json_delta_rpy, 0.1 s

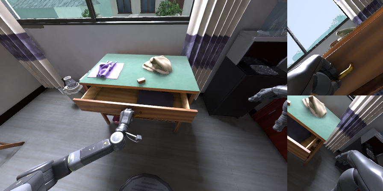R 418 -365 348, 0 0 -100, 100 -1 0, 96, tips 15 -12 123, 21 106 124, 4 106 125, -13 107 122, -28 104 102. L 527 163 58, 68 0 -74, -74 2 -68, 0, tips 17 -37 123, 21 -49 123, 5 -48 122, -12 -53 120, -27 -52 109. Base. Head 9 36. Camera 170 12 637, 68 12 -72, 15 -99 -3

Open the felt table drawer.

{"left": {"position": {"x": 11.7, "y": 0.1, "z": 0.7}}}
